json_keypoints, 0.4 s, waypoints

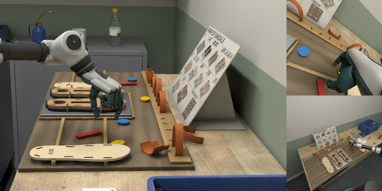R 417 -621 80, 0 0 -100, 77 -63 0, 25, tips 15 19 124, 15 75 125, 6 43 74, -10 40 66, -22 39 60. Base. Camera -239 -1745 525, 55 79 -29, 83 -56 3
{"arm": {"points": [416.3, -620.9, 199.7, 399.1, -606.4, 79.6, 434.2, -635.1, 79.7], "thumb": [14.5, 18.8, 124.4], "index": [15.1, 74.9, 125.2], "middle": [6.2, 43.4, 74.0], "ring": [-9.8, 40.3, 66.2], "little": [-21.5, 39.2, 59.8]}, "base": [0.0, 0.0, 0.000]}

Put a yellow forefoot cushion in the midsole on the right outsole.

{"arm": {"points": [406.9, -678.0, 195.9, 397.8, -656.8, 76.0, 416.2, -698.0, 75.8], "thumb": [14.6, 18.6, 124.4], "index": [14.9, 75.0, 125.2], "middle": [6.2, 43.5, 74.2], "ring": [-9.8, 40.3, 66.3], "little": [-21.3, 39.2, 59.8]}, "base": [-0.2, -0.1, 0.000]}
